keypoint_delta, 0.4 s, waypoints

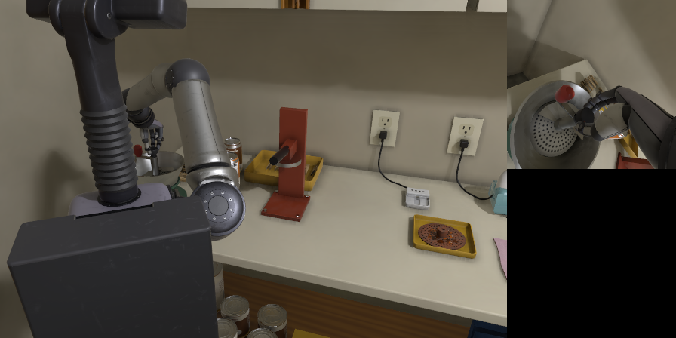R -313 489 1140, 0 100 -1, 24 1 97, 24, tips 14 21 104, 20 57 106, 5 58 105, -9 35 48. Base. Camera 671, -1 44 90, 100 2 0

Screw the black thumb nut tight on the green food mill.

R502499499482501532516500468t501520494i498489497m500493497r500500500 B500500500
